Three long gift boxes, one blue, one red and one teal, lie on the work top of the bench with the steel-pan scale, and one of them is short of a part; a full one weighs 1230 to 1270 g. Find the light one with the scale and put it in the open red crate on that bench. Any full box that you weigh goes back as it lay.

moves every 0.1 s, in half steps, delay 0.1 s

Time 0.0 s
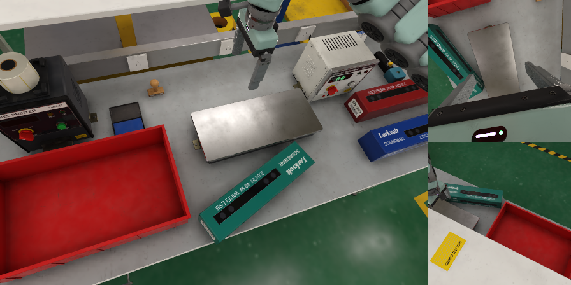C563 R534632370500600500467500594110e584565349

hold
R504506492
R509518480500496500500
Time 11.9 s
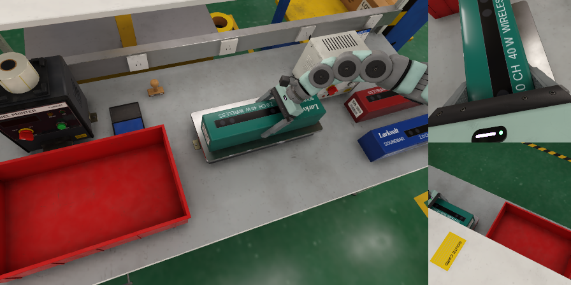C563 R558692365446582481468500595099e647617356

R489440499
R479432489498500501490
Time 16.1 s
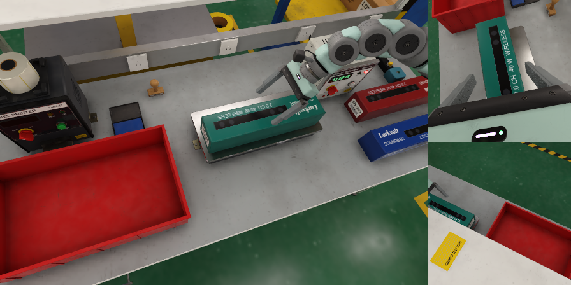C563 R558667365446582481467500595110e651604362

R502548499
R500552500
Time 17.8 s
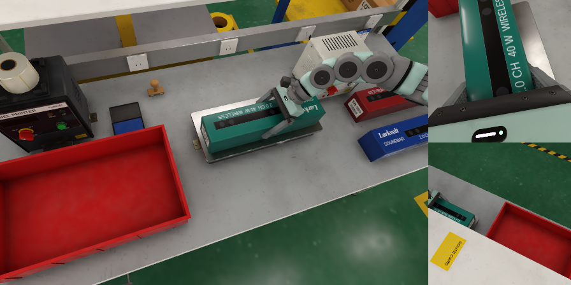C563 R559692364446582481467500594100e647617355

R498500501500500500490
R498496501500500500490
R498478501500500500490
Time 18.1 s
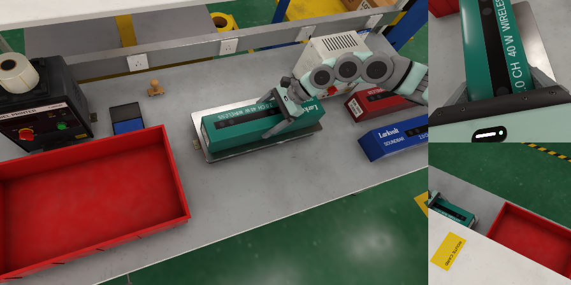C563 R559692364446582481467500594099e647617355

R497458500
R488442497
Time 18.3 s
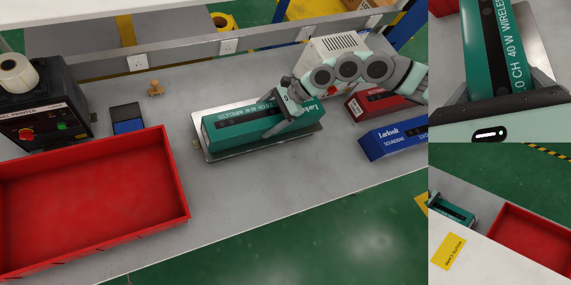C563 R559692364446582481467500594099e648617356

R477430490
R450436476
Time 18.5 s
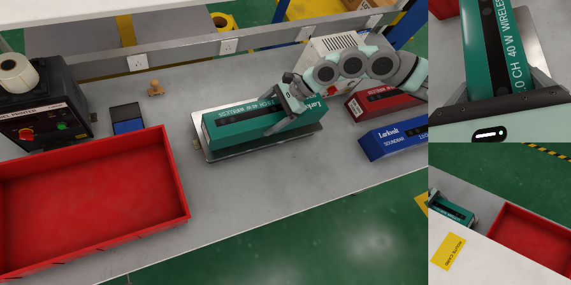C563 R559686364447583482467500594099e648614357

R422448462500502503500
R402458450
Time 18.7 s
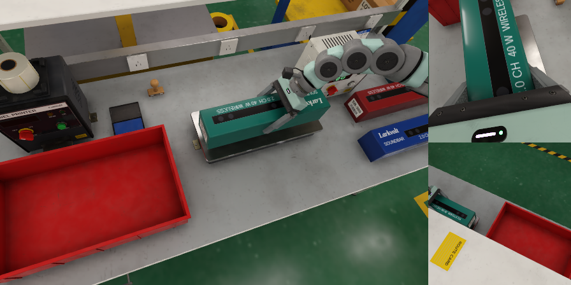C563 R555680362447583482467500595099e646611358

R399468447500502503500e416490485
R401476446
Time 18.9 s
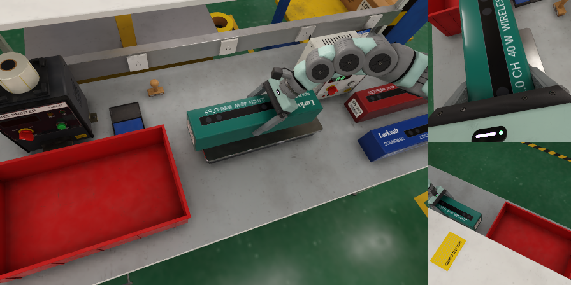C563 R544676357446583483469500595099e638610356

R401478446500500503500
R398474445500502503500
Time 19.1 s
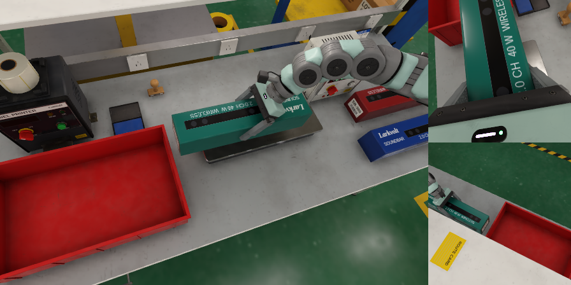C563 R534675351446582483470500595099e628610354

R399476447
R399478447
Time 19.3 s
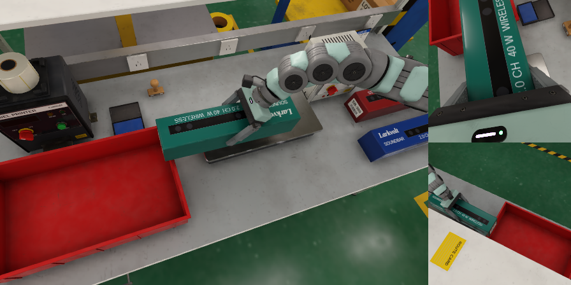C563 R523673346446582483471500596099e618609350

R396474450500500503500
R399476450501502502500
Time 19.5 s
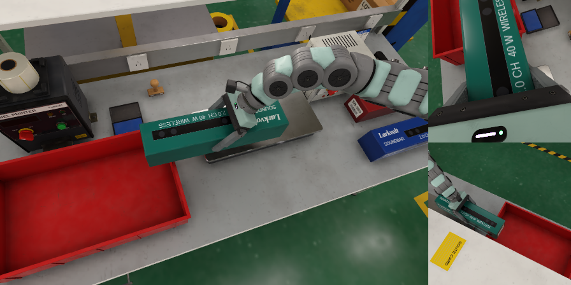C563 R512672340446582483471501596099e607608345

R399474447502502503500
R399472447502502503500
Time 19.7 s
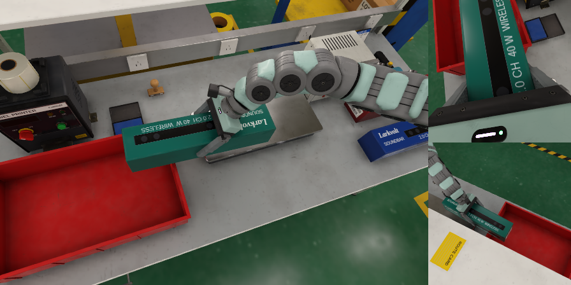C563 R502671335446582483472501596099e596606339

R400474451501502502500
R402474450501502502500
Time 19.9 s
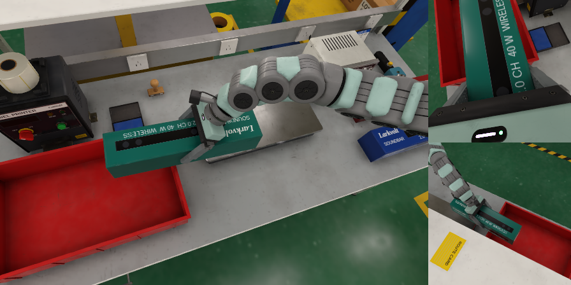C563 R491669329445582485473500596099e586603332

R410474454501502502500
R430478463e421444455
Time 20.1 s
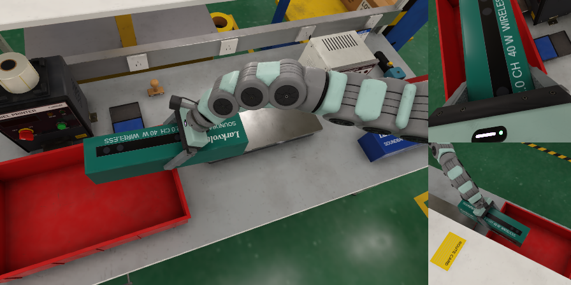C563 R480668323445582485475501597099e575597324

R450478479
R475484494
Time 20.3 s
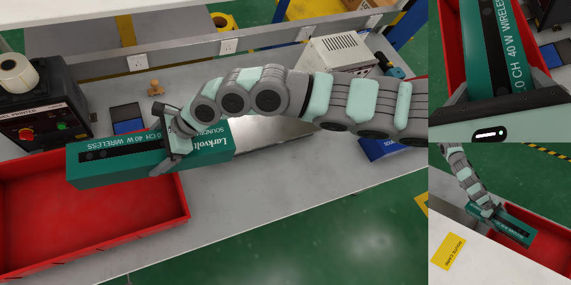C563 R472667318444582485475501597099e565591318

hold
hold
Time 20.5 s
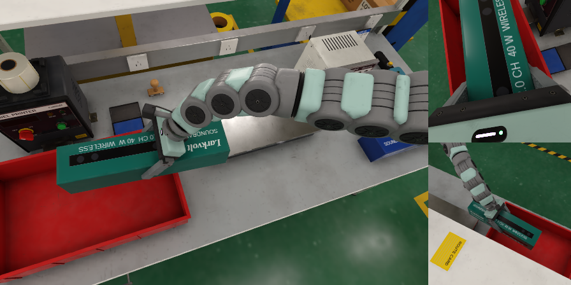C563 R469666316445582485475500597099e561587316

hold
hold
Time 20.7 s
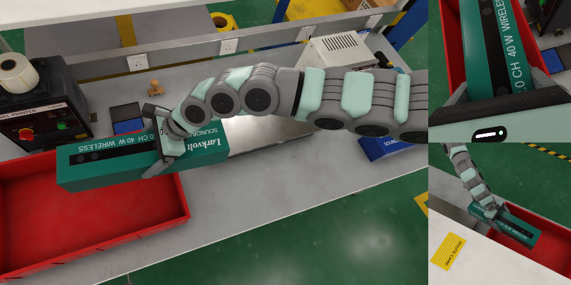C563 R470666317445582485475500597099e561587317

hold
R496490501
R494490502
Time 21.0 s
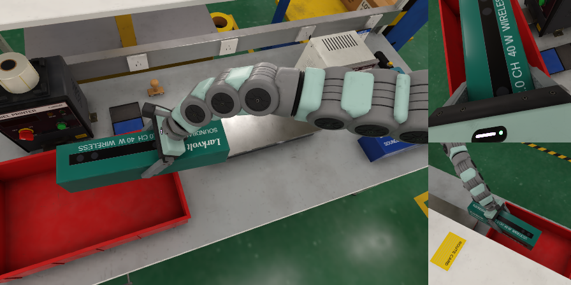C563 R469666317445582485475500597099e561587317

R494490502
hold
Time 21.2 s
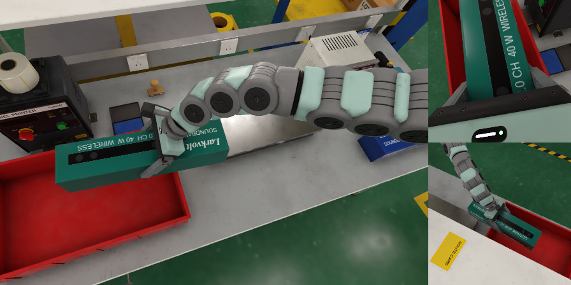C563 R469666317444582485475500597099e561587317

hold
B502500501
B511500503
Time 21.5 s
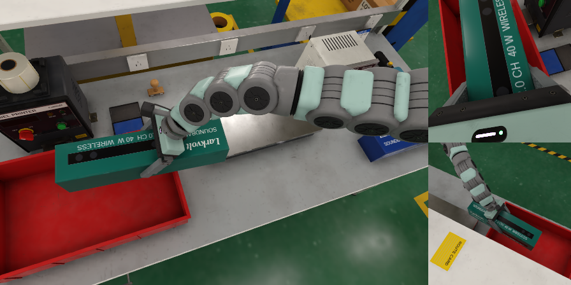C563 R469665318445582485475500597099e561587317

B525500508
B539500513
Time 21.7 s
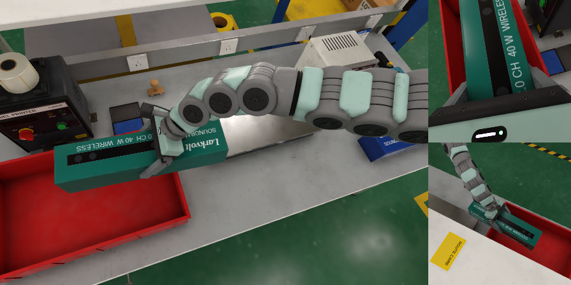C563 R468666316445582485474500597099e559587316

B550500516
B555499517
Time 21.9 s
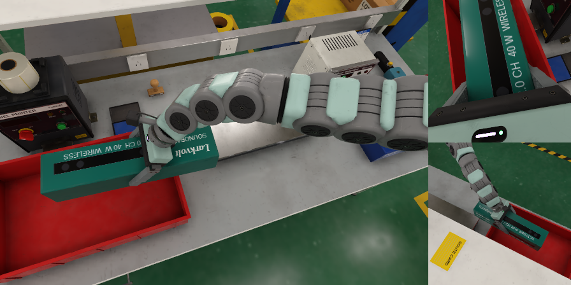C563 R460666310445582484473500596099e552587311

B555499517
B550499516
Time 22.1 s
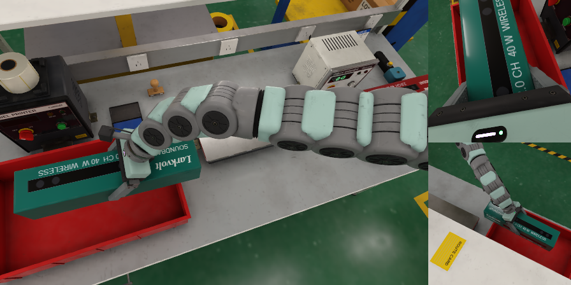C563 R448665299445582483470500595099e540587303

B540499513
B527500509
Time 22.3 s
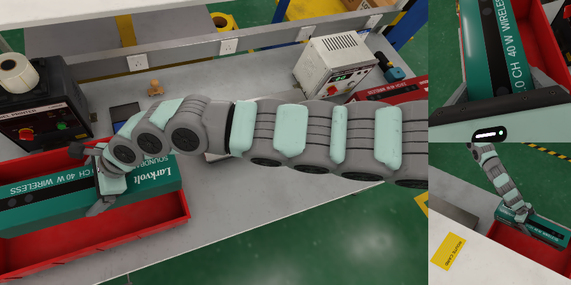C563 R437665290446582481468500595099e529586296

B511500504
hold
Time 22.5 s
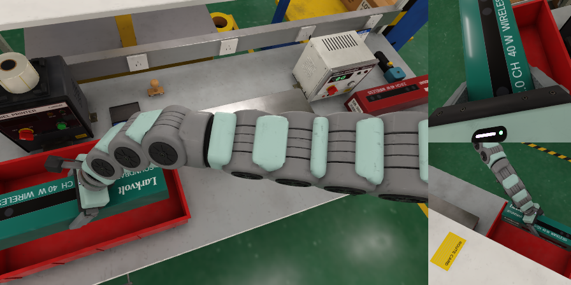C563 R432665285446582481466500594099e523586291

hold
hold
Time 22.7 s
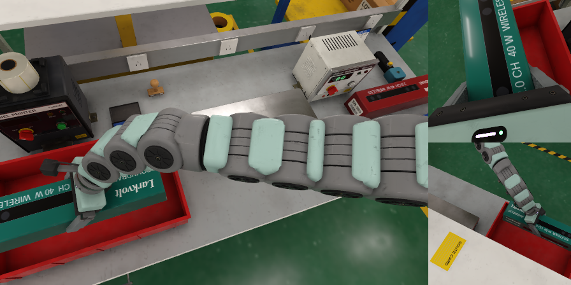C563 R431666283446582481466500594099e522586291

hold
hold
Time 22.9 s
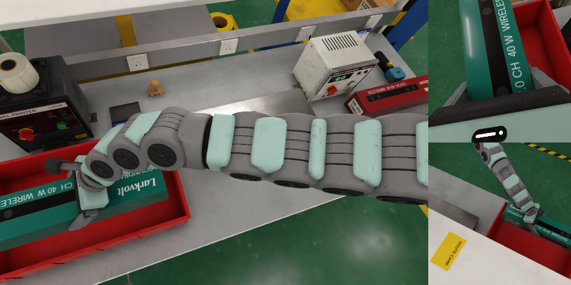C563 R431666284446582480466500594099e523587291

hold
R498498501
R498508501e506518501
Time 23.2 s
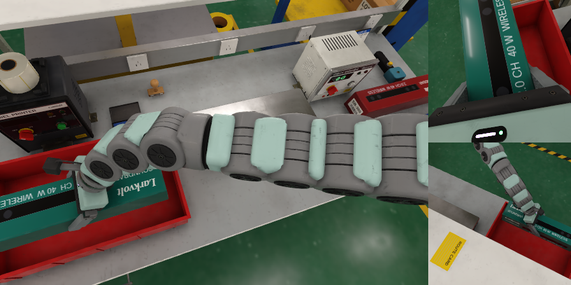C563 R431666284446582480466500594099e523587291

R500522500e506534501
R500534500e503542501
